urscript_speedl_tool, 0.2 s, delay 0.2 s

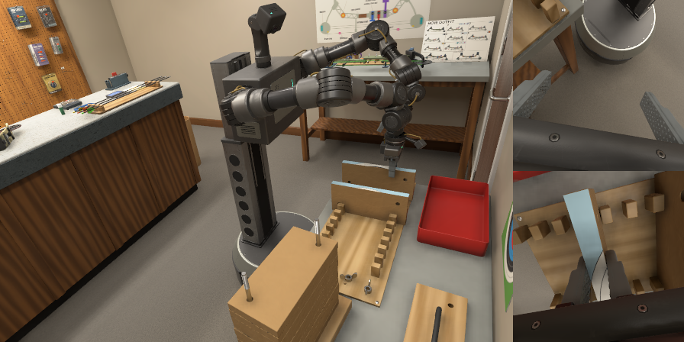R 405 659 1004, 0 100 0, -51 0 -86, 20. L 485 661 1316, -53 85 -3, -6 0 100, 110. Base. Camera 785, -7 50 86, 99 14 0

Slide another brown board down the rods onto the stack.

speedl(in_tool([-0.005, 0.013, -0.263, 0.10, -0.01, 0.00]), a=5) # right
rq_move(255) # right
speedl(in_tool([0.000, 0.000, 0.000, 0.00, 0.00, 0.00]), a=5) # left
rq_move(0) # left
set_base([0.000, 0.000, 0.00])
